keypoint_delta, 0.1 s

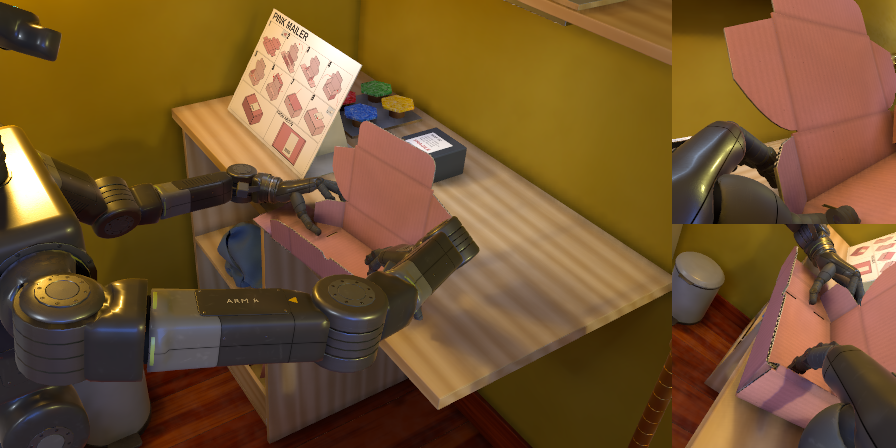R 136 859 975, -1 100 5, -54 -4 84, 96, tips 2 -14 121, 20 106 122, 4 142 112, -16 136 106, -35 119 91. L 27 880 1248, 69 57 -44, -70 68 -22, 39, tips 56 -11 119, 21 -57 126, 5 -73 126, -12 -106 122, -28 -104 102. Base. Camera 1797, 2 58 81, 100 -4 0

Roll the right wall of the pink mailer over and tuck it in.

R509504500499505511478495495t500500500i500497501m500500500r500500500l500500500 L499512495488517502514490507t483519502i500501500m501499500r500500500l500500500 B500500500
